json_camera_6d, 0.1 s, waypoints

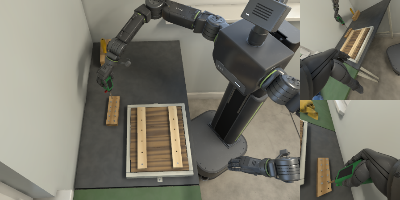R -214 -82 1236, -2 56 83, -70 58 -41, 37, tips 6 6 104, 20 53 108, 2 57 109, -14 59 104, -28 45 93. L 373 271 985, 0 54 84, 88 39 -26, 81, tips 13 10 103, 18 -89 104, 3 -90 105, -11 -90 102, -24 -88 86. Base. Camera 1993, 0 -54 -84
{"right": {"position": [-0.214, -0.082, 1.236], "rotation": [0.714, 0.591, -0.377, -0.700, 0.585, -0.410], "gripper": 0.037, "thumb": [0.006, 0.006, 0.104], "index": [0.020, 0.053, 0.108], "middle": [0.002, 0.057, 0.109], "ring": [-0.014, 0.059, 0.104], "little": [-0.028, 0.045, 0.093]}, "left": {"position": [0.373, 0.271, 0.985], "rotation": [0.471, -0.742, 0.477, 0.882, 0.395, -0.256], "gripper": 0.081, "thumb": [0.013, 0.010, 0.103], "index": [0.018, -0.089, 0.104], "middle": [0.003, -0.090, 0.105], "ring": [-0.011, -0.090, 0.102], "little": [-0.024, -0.088, 0.086]}, "base": [0.000, 0.000, 0.000]}

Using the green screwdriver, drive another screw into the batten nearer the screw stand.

{"right": {"position": [-0.215, -0.079, 1.244], "rotation": [0.718, 0.590, -0.370, -0.696, 0.584, -0.418], "gripper": 0.022, "thumb": [0.003, 0.028, 0.101], "index": [0.019, 0.050, 0.107], "middle": [0.003, 0.051, 0.107], "ring": [-0.012, 0.049, 0.102], "little": [-0.024, 0.044, 0.093]}, "left": {"position": [0.374, 0.272, 0.984], "rotation": [0.466, -0.745, 0.478, 0.885, 0.389, -0.257], "gripper": 0.081, "thumb": [0.013, 0.010, 0.103], "index": [0.018, -0.089, 0.104], "middle": [0.003, -0.090, 0.105], "ring": [-0.011, -0.090, 0.102], "little": [-0.024, -0.088, 0.086]}, "base": [0.000, 0.001, 0.000]}
